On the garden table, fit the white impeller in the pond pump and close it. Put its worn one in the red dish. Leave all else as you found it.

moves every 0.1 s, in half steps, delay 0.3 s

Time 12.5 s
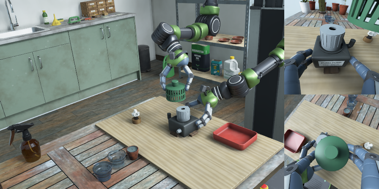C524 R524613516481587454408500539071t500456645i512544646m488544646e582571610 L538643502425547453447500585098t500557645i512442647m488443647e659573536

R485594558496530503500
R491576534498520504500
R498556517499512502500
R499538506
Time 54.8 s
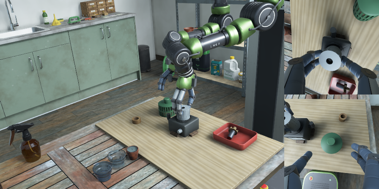C524 R523626542465585461426500567100t500441645i512558647m488558646e600573626 L530629496482597485573523564044t500530645i512469647m488469647e607549519

L501500494497634501500
L500500496499634502500
L498500495499634502500
L497500496499634502500
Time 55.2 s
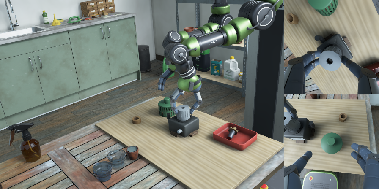C524 R523626542465586461426500567100t500441645i512558647m488558646e600573626 L531629495478597503597523491044t500530645i512469647m488469647e606548520

L497500496499634502500
L496500498499634502500
L496502500499634502500
L496502500499634502500
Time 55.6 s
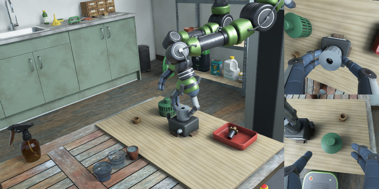C524 R523626542465586461426500567100t500441645i512558647m488558646e600573626 L530630495489597520552523418044t500530645i512469647m488469647e608551522

L496500503501634503500
L496500503501628503500
L496502503501618503500
L499500502501584503500
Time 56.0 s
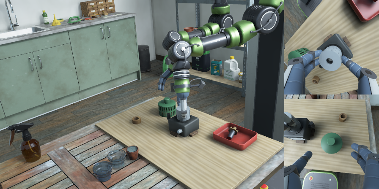C524 R523626542465585461426500567100t500441645i512558647m488558646e600573626 L530630495507597522475523406044t500530645i512469647m488469647e612554523

L499500502501546503500
hold
hold
hold
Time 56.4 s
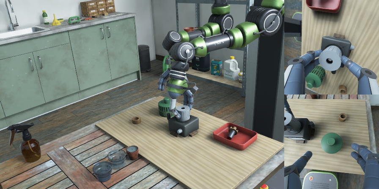C524 R523626542465585461426500567100t500441645i512558647m488558646e600573626 L529630495516598515429522433044t500530645i512469647m488469647e614555523

L502498501500500500500
hold
hold
hold
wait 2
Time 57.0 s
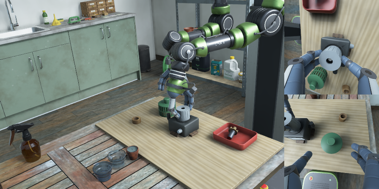C524 R523626542465586461426500567100t500441645i512558647m488558646e600573626 L529630495516598514427522435044t500530645i512469647m488469647e615556523

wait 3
R495516493t500501500i500499500m500499500 Lt500488498i500511498m500511498
R486534484 Lt500499500i500501500m500501500
R482544479 Lt500501500i500499500m500499500
R482544479 Lt500502500i500497500m500497500
R484540483 Lt500503500i500497500m500497500
R486538484 L503498499500494500500t500505500i500496500m500496500
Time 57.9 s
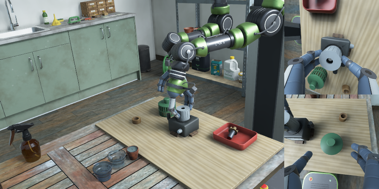C524 R522630540466586461426500567099t500441645i512557647m488557646e597573624 L529630495516598514427522435046t500531645i512468647m488468647e615556523

R488534485 L504500500500460500500t500505500i500496500
R490530485 L505500498500422500500i500497500
R494518490 L507500499500392500500i500499500
L505498498500376500500
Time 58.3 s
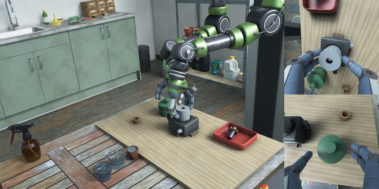C524 R518638537466586461426500567098t500441645i512557647m488557646e592573621 L529630495516598515429522433053t500535645i512465647m488465647e614556523

L507498499500370500500
L507498499500366500500
L506498501498366499500
L505496503498366499500
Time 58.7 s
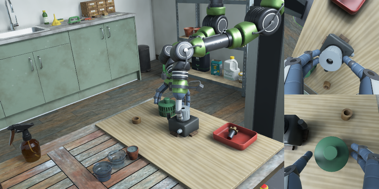C524 R517641535465586461426500567098t500441645i512557647m488557646e591573619 L530630495506597522474523406057t500538645i512463647m488463647e613554523

L505498503498368499500
L505498503500368500500
L505498503500368500500
L505496503501368498500
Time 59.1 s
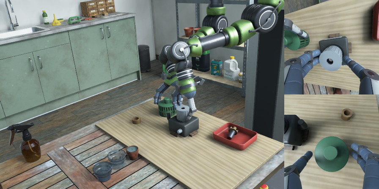C524 R517641535465585461426500567098t500441645i512557647m488557646e591573619 L530630495486597518559523423057t500538645i512463647m488463647e608551522

L504496505501368498500
L503498504501366498500
L503498504500366500500
L501496503500366500500
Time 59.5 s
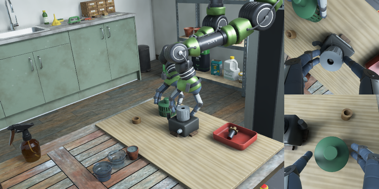C524 R517641535465586461426500567098t500441645i512557647m488557646e591573619 L530630496477597502597523490057t500538645i512463647m488463647e606548520

L501498503500368500500
L501498503500368500500
L501498503500366500500
L499498502502366501500
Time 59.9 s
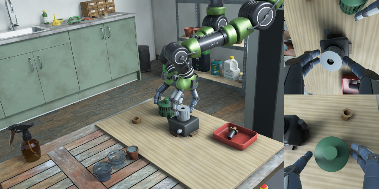C524 R517641535465586461426500567098t500441645i512557647m488557646e591573619 L530630496481597487580523556057t500538645i512463647m488463647e606548519

L499498502502366501500
L500498500502368501500
L500498500500368500500
L498498499500368500500
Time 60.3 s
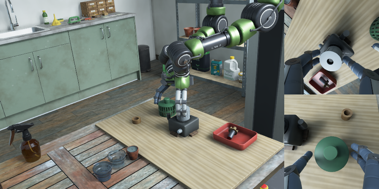C524 R517641535465586461426500567098t500441645i512557647m488557646e591573619 L530630496499597477504523597057t500538645i512463647m488463647e609551519

L498498499499366502500
L499498497499368502500
L499498497499374502500
L501498498499386502500
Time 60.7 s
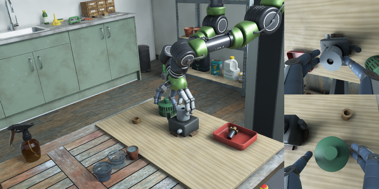C524 R517641535465586461426500567098t500441645i512557647m488557646e591573619 L529630496517597484432523570057t500538645i512463647m488463647e613554520

L500498500499424502500
L502498501499462502500
hold
L504500502500498500500
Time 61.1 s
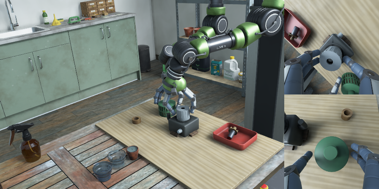C524 R517641535465586461426500567098t500441645i512557647m488557646e591573619 L529630495523597497403523512057t500538645i512463647m488463647e615555521

hold
L502498501
hold
hold
R504498500 L504498500
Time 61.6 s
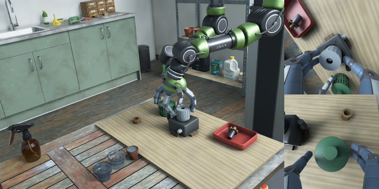C524 R517641535465586461426500567098t500441645i512557647m488557646e591573619 L529630495522597501403522496057t500538645i512463647m488463647e615556522

hold
L504498500
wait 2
Lt500495501i500505500m500505500
hold
Li500505500m500505500
Lt500495500i500505500m500505500
Lt500500499i500505500m500505500
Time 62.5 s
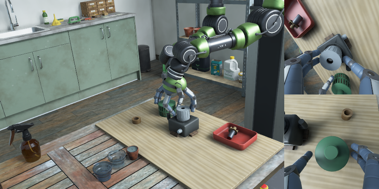C524 R517641535465586461426500567098t500441645i512557647m488557646e591573619 L529629495522597501403522496056t500537645i512464647m488464647e615556522

Lt500498500i500501500m500501500
Lt500487497i500509498m500509498
Lt500474492i500518495m500518495
Lt500467487i500525492m500525492
Lt500469488
L504496502500520500500i500525492m500526492
L505496503500556500500
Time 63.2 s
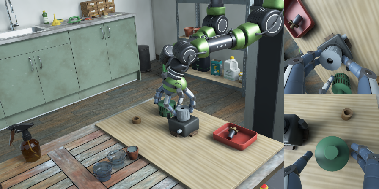C524 R517641535465586461426500567098t500441645i512557647m488557646e591573619 L529630495522597501403522496045t500531645i512469647m488469647e615556522

L505498503500592500500
L506498506500616500500
L504498505500628500500
L507498504503632499500
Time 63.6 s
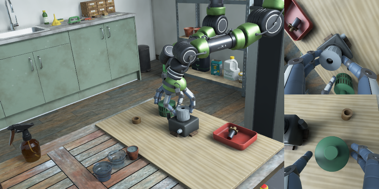C524 R517641535466586461426500567098t500441645i512557647m488557646e591573619 L529630496522597496404523515044t500530644i512470646m488469647e615556522

L507498504503634499500
L508498502503634499500
L506498501500634500500
L507498499500632500500
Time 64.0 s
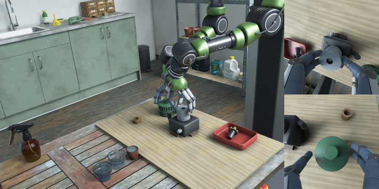C524 R517641535465586461426500567098t500441645i512557647m488557646e591573619 L530630496515597483434523571044t500530644i512470646m488470647e613554520

L508496498500632500500
L506496497501632498500
L506498497499632497500
L505496496498632499500
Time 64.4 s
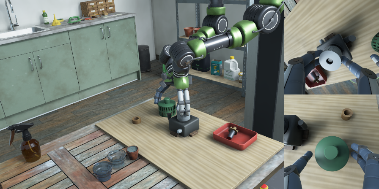C524 R517641535465585461426500567098t500441645i512557647m488557646e591573619 L530630496495597478516523596044t500530644i512470646m488470647e609551519

L505496496500634500500
L505498496500634500500
L505498496498632499500
L505496496498628499500
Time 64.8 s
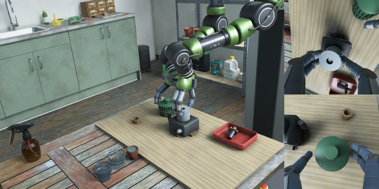C524 R517641535465586461426500567098t500441645i512557647m488557646e591573619 L530630496481597488581523555044t500530644i512470646m488470647e606548519

L502496496500614500500
L502496496500594500500
L503496499500576500500
L503496499499566502500
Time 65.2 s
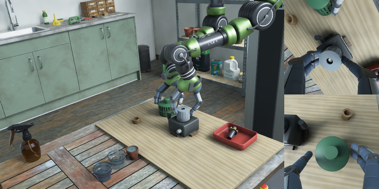C524 R517641535465586461426500567098t500441645i512557647m488557646e591573619 L531630495478597505595523481044t500530644i512470646m488469647e606549520

L501496498499562502500
L501498498499560502500
L501498498500548500500
L503496499500530500500
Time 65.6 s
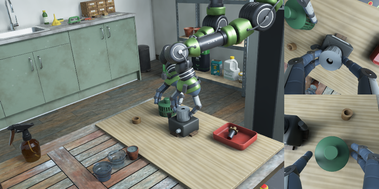C524 R517641535465586461426500567098t500441645i512557647m488557646e591573619 L531630495483597514576523439044t500530644i512470646m488470647e608550521

hold
hold
hold
Rt500505500i500496500m500495500 Lt500478493i500520495m500519495
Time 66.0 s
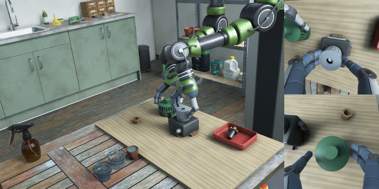C524 R517641535465586461426500567098t500441645i512557647m488557646e591573619 L530630495487597518559522423043t500530644i512469646m488470647e608550522

Ri500495500m500494500 Lt500492499i500507499m500507499
Rt500505500i500495500m500494500 Lt500501500i500499500m500499500
Rt500505500i500495500m500494500 Lt500502500i500498500m500498500
Rt500505500i500495500m500494500 Lt500503500i500497500m500497500
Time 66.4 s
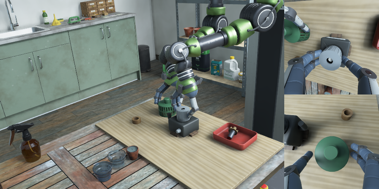C524 R517641535465586461426500567092t500445645i512555647m488554646e591573619 L530630495487598518559522422044t500530645i512469647m488469647e608551522

Rt500505500i500495500m500494500 Lt500504500i500497500m500496500
Rt500505500i500495500m500494500 Lt500511500i500490499m500489499
Rt500505500i500495500m500494500 Li500491500m500489500
Rt500505500i500495500m500495500 Lm500493500
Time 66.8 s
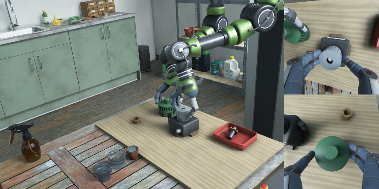C524 R517641535465586461426500567081t500450645i512549646m488547646e591573619 L531630495487597518558522421051t500534645i512466647m488466647e608551522

Rt500501500i500495500m500500501 Lt500503501i500497500
Rt500501500i500499500m500499500
Rt500515499i500490500m500488500
Rt500530495i500479498m500477497
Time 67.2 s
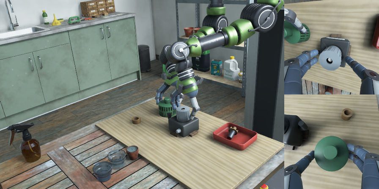C524 R517641535465586461426500567075t500452645i512545647m488545647e591573619 L531630495487597518557522421070t500544646i512457647m488457647e609551522

Rt500539490i500471495m500469494
L502496501
Rt500538490i500469494m500468493 L502476501
R502496501i500468494 L503452499499500502500
R502474496500496500500 L512430495492500507500
R506448489500492500500 L525424486484500514500
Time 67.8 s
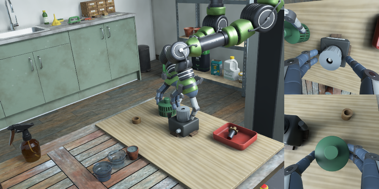C524 R517641535465586461426500567071t500456645i512544647m488544647e591573619 L531630495487597518557522421070t500544646i512457647m488457647e609551522

R511420470503482499500 L554436470470498527500
R519406447503472499500 L582450453457498538500
R525402427503464499500 L603464437454496536500
R530408414503458499500 L612470430457494529500
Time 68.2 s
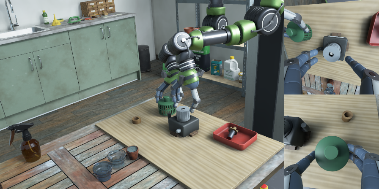C524 R518636534467586460424500564071t500456645i512544647m488544646e591573619 L533618493482598512556521420070t500544646i512457647m488457647e619559525

R531418403503454499500 L612476426465492515500
R532426397501452498500 L608480424472492506500
R535440392498450499500 L604480424478494499500
R534458393496450500500 L598480430483494498500
